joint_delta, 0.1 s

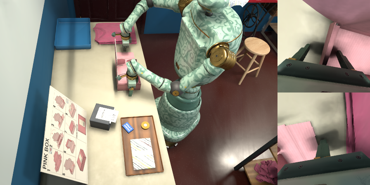R joints 66 57 -82 102 96 -95 82, 438 -323 15, -2 -7 -100, -12 -99 7, 0. L joints 37 -5 -30 83 64 -140 80, 487 56 15, 5 0 -100, -11 -99 -1, 89. Torso joints 325. Base. Camera 746 896 1123, -22 -57 -79, -97 24 10

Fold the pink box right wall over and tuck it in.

R497499501503488508507500 L502503483483477522496501 B500500500
